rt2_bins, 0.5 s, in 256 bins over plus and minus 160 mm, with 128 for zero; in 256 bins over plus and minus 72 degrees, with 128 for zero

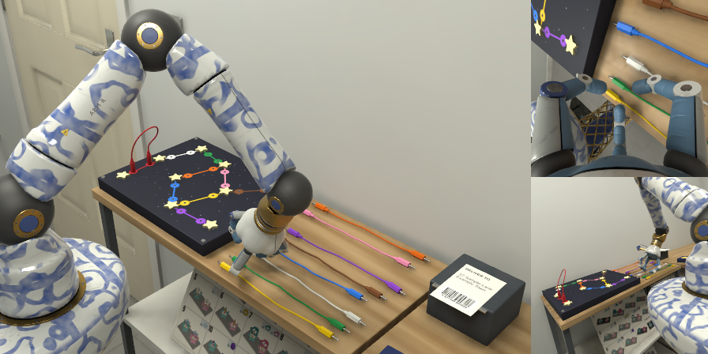R 419 -121 33, 8 57 -82, -10 -81 -58, 40, tips 0 -28 132, 24 14 132, -24 14 133. Base. Camera -247 -901 788, 59 64 -50, 72 -69 -2

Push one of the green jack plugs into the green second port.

0 130 135 113 128 129 89 209 128 133 128 122 125 128 134 125 128 128 128 128
